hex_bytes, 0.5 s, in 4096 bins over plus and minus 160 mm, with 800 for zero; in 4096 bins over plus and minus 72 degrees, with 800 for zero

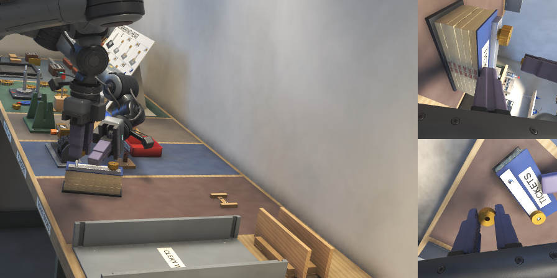R -219 457 1341, 0 100 -1, 35 1 94, 24. L -197 510 1445, -24 33 -91, -8 -94 -32, 0. Base. Camera 577, 4 28 96, 99 -15 0

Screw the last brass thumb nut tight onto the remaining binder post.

953A057F58037FF647FF4800800800800800800FFF800800800
